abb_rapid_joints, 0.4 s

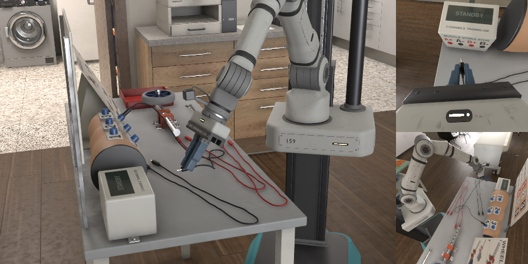R joints 14 36 92 -41 28 66, 707 -235 123, 38 -42 -83, -74 -67 0, 11. Torso joints 434. Base. Camera 1863 99 624, -91 -24 -33, -25 97 -3
MoveAbsJ [14.2,35.9,92.3,-41.1,28.4,66.5], vmax, fine, tool0;
g_MoveTo 10.8;
Set_torso [434.1];
Set_base [0.0,0.0,0.0];

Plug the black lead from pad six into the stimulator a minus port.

MoveAbsJ [13.2,48.5,79.3,-44.9,35.8,80.9], vmax, fine, tool0;
g_MoveTo 0.0;
Set_base [0.1,0.0,0.0];
